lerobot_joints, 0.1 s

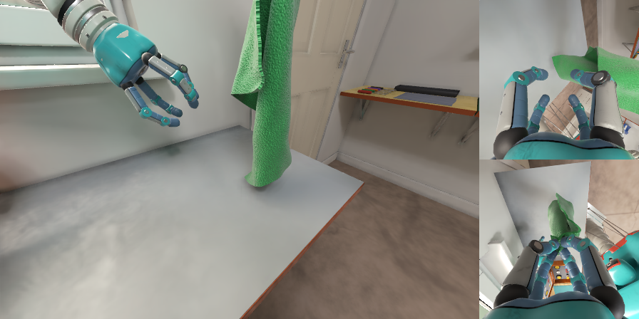R joints 120 32 -75 61 115 -106 -109, 483 -53 430, 1 0 -100, -98 20 -1, 2, tips 0 -8 123, 12 0 123, 0 8 123, -12 0 124. L joints 75 63 -72 114 -84 44 28, 457 101 183, 16 -63 -76, 78 -40 49, 50, tips 0 32 123, 31 0 123, 0 -32 124, -32 0 123. Torso joints 388. Base. Head 0 33. Camera 167 0 259, 84 0 -55, 0 -100 0
{"right_j1.pos": 120.2, "right_j2.pos": 31.6, "right_j3.pos": -75.1, "right_j4.pos": 61.0, "right_j5.pos": 115.3, "right_j6.pos": -106.4, "right_j7.pos": -109.1, "right_grip.pos": 2, "right_thumb_x.pos": 0.0, "right_thumb_y.pos": -7.8, "right_thumb_z.pos": 123.3, "right_index_x.pos": 12.2, "right_index_y.pos": 0.0, "right_index_z.pos": 123.0, "right_middle_x.pos": 0.0, "right_middle_y.pos": 7.8, "right_middle_z.pos": 122.8, "right_ring_x.pos": -11.5, "right_ring_y.pos": 0.0, "right_ring_z.pos": 123.6, "left_j1.pos": 75.2, "left_j2.pos": 62.5, "left_j3.pos": -72.0, "left_j4.pos": 113.8, "left_j5.pos": -83.7, "left_j6.pos": 44.3, "left_j7.pos": 28.0, "left_grip.pos": 40, "left_thumb_x.pos": 0.0, "left_thumb_y.pos": 31.9, "left_thumb_z.pos": 123.2, "left_index_x.pos": 31.2, "left_index_y.pos": 0.0, "left_index_z.pos": 123.1, "left_middle_x.pos": 0.0, "left_middle_y.pos": -32.0, "left_middle_z.pos": 123.6, "left_ring_x.pos": -31.6, "left_ring_y.pos": 0.0, "left_ring_z.pos": 123.5, "t1.pos": 387.7, "forward.pos": 0.0, "left.pos": 0.0, "turn_left.pos": 0.0, "pan.pos": 0.1, "tilt.pos": 33.0}

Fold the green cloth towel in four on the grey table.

{"right_j1.pos": 120.2, "right_j2.pos": 31.6, "right_j3.pos": -75.1, "right_j4.pos": 61.0, "right_j5.pos": 115.3, "right_j6.pos": -106.5, "right_j7.pos": -109.2, "right_grip.pos": 0, "right_thumb_x.pos": 0.0, "right_thumb_y.pos": 20.2, "right_thumb_z.pos": 102.0, "right_index_x.pos": -24.2, "right_index_y.pos": 0.0, "right_index_z.pos": 91.6, "right_middle_x.pos": 0.0, "right_middle_y.pos": -26.9, "right_middle_z.pos": 91.0, "right_ring_x.pos": 25.6, "right_ring_y.pos": 0.0, "right_ring_z.pos": 90.3, "left_j1.pos": 75.2, "left_j2.pos": 62.5, "left_j3.pos": -72.0, "left_j4.pos": 113.8, "left_j5.pos": -83.7, "left_j6.pos": 44.3, "left_j7.pos": 28.0, "left_grip.pos": 40, "left_thumb_x.pos": 0.0, "left_thumb_y.pos": 32.0, "left_thumb_z.pos": 123.2, "left_index_x.pos": 31.5, "left_index_y.pos": 0.0, "left_index_z.pos": 123.2, "left_middle_x.pos": 0.0, "left_middle_y.pos": -31.8, "left_middle_z.pos": 123.6, "left_ring_x.pos": -32.3, "left_ring_y.pos": 0.0, "left_ring_z.pos": 123.3, "t1.pos": 387.7, "forward.pos": 0.0, "left.pos": 0.0, "turn_left.pos": 0.0, "pan.pos": 0.2, "tilt.pos": 33.0}
